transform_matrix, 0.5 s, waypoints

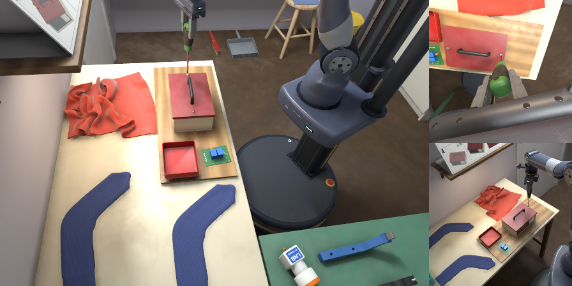R 416 -326 289, 1 -1 -100, 0 -100 1, 32. Base. Camera 857 418 843, -38 -47 -80, -83 55 8
matrix: 1.000 0.004 0.013 0.416 0.004 -1.000 -0.013 -0.326 0.013 0.013 -1.000 0.289; gripper: 0.032
base: 0.000 0.000 0.000

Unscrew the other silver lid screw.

matrix: 0.419 -0.908 0.014 0.416 -0.908 -0.419 -0.015 -0.329 0.020 -0.007 -1.000 0.289; gripper: 0.000
